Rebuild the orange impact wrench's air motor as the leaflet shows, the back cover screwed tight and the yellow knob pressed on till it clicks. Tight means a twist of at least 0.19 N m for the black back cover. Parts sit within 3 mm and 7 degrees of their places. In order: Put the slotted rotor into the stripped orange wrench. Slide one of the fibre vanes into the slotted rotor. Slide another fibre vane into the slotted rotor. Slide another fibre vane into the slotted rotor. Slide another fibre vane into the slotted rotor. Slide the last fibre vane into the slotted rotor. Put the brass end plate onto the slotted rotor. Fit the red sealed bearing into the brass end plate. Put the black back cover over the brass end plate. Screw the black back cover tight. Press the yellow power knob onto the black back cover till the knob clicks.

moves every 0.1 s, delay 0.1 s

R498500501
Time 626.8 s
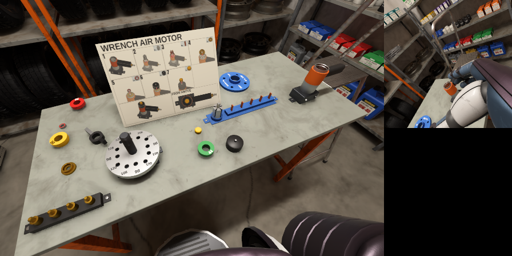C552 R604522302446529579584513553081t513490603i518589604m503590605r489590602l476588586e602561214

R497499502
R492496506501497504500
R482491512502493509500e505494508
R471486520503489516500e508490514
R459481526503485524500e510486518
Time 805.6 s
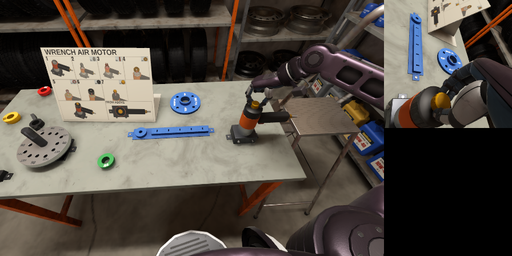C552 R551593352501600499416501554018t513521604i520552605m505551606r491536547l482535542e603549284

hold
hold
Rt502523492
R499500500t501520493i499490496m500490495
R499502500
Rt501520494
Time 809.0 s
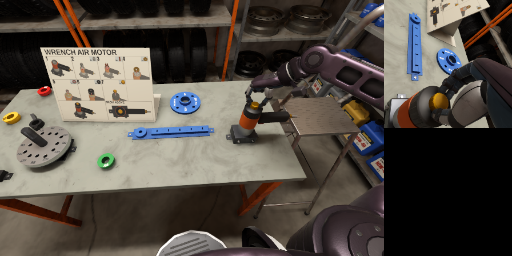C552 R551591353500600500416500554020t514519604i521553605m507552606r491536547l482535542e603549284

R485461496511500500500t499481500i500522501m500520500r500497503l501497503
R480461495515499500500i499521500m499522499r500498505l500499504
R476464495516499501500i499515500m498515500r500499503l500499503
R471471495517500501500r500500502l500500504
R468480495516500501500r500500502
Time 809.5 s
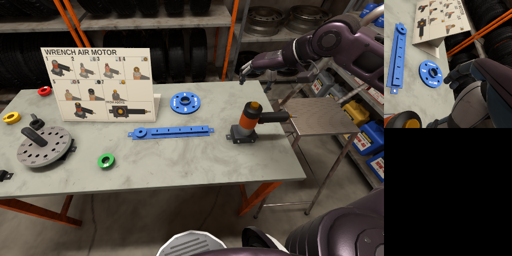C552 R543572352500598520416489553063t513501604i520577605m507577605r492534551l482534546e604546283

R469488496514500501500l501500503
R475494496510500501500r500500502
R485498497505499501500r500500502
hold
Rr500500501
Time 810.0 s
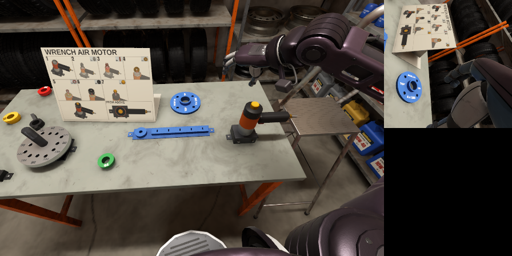C552 R531566351499592540416478549067t512500604i520579606m506579606r492534554l482533550e603546285

Rr500500501
hold
hold
hold
hold
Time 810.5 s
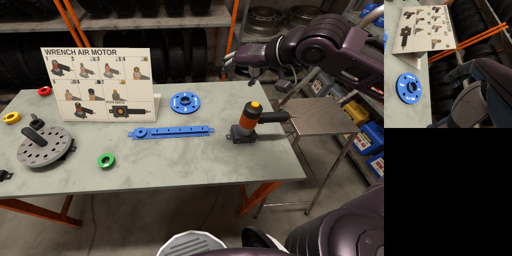C552 R531566351498592540416477549067t512499604i520579606m506579606r492534555l482533550e603546285

hold
R499500500
hold
hold
hold
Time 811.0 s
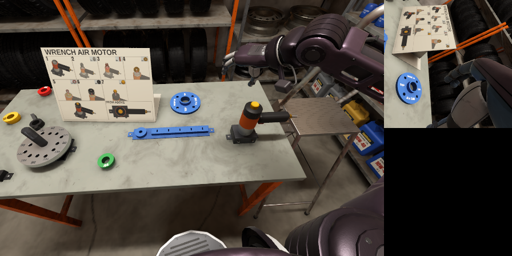C552 R531566351498592540416477549067t512499604i520579606m506579606r492534555l482533550e603546285

done
